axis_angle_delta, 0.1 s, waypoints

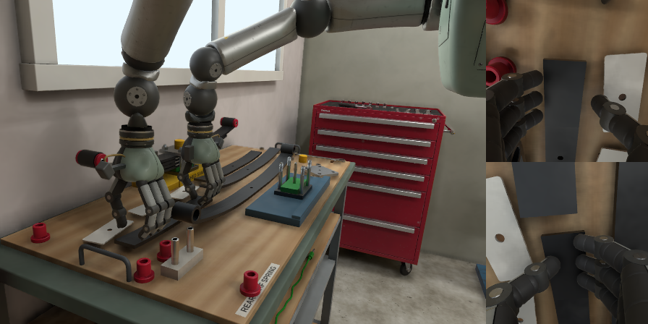R 599 15 35, 0 -1 -100, -100 0 0, 15, tips 0 -16 143, 23 16 145, 0 17 145, -23 17 145. L 597 245 52, -2 8 -100, 100 1 -2, 50, tips 0 35 145, 23 -33 146, 0 -33 146, -23 -33 146. Base. Camera 176 723 343, 39 -88 -26, -91 -41 5

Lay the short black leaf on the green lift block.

right position: -0.1 0.0 -0.8; rotation: -0.49 0.59 0.65 0.4; gripper: 2.8; thumb: 0.0 -0.8 0.3; index: 0.0 0.5 0.3; middle: 0.0 0.4 0.2; ring: 0.0 0.3 0.2
left position: -0.3 0.1 -1.3; rotation: -0.99 -0.15 -0.04 0.4; gripper: 5.0; thumb: 0.0 0.0 0.0; index: 0.0 0.0 0.0; middle: 0.0 0.0 0.0; ring: 0.0 0.0 0.0
base: 0.0 -0.1 0.0
